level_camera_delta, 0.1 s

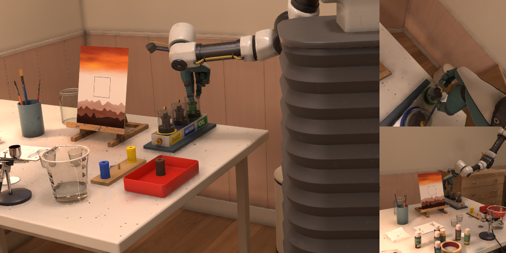R -24 500 1839, 0 100 0, 28 0 96, 41, tips 9 18 124, 25 75 126, 5 74 125, -10 43 56, -22 41 51. Base. Camera 1338, -2 31 95, 100 6 0

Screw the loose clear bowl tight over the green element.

R499491500500500501511t503493500i500506500m500507500r500498502l500499501 B500500500
